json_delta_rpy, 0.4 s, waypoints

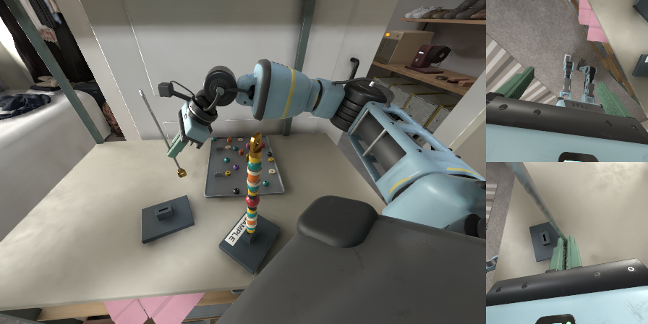R 575 -172 186, 36 55 -75, 90 -41 13, 4. L 318 181 285, 0 0 -100, 0 -100 0, 110. Base. Head -43 40. Camera 184 -58 459, 56 -52 -65, -68 -73 0

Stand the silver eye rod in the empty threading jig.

{"right": {"position": {"x": -7.5, "y": 16.0, "z": -16.3}, "rotation": {"roll": 6.7, "pitch": 4.9, "yaw": -2.5}, "grip": 0.00}, "left": {"position": {"x": 0.0, "y": -0.2, "z": 2.5}, "rotation": {"roll": 0.0, "pitch": -0.2, "yaw": 0.0}}, "base": {"forward": 0.0, "left": 0.4, "turn_left": 0.0}, "head": {"pan": 0.1, "tilt": 0.0}}
